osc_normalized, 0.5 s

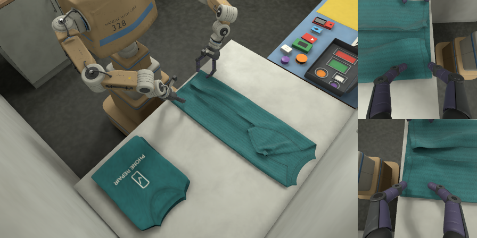R 492 -90 42, 0 53 -85, 100 1 0, 45, tips 0 -31 146, 0 31 147. L 492 101 42, 0 -53 -85, -100 0 1, 44, tips 0 31 146, 0 -30 147. Base. Camera 1058 -604 1163, -37 33 -87, 74 67 -6

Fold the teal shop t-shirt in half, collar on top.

[0.011, 0.008, -0.131, 0.000, 0.000, 0.000, 0.29, 0.000, 0.000, 0.000, 0.000, 0.000, 0.000, 0.023, 0.000, -0.134, 0.000, 0.000, 0.000, 0.29, 0.000, 0.000, 0.000, 0.000, 0.000, 0.000, 0.000, 0.000, 0.000]
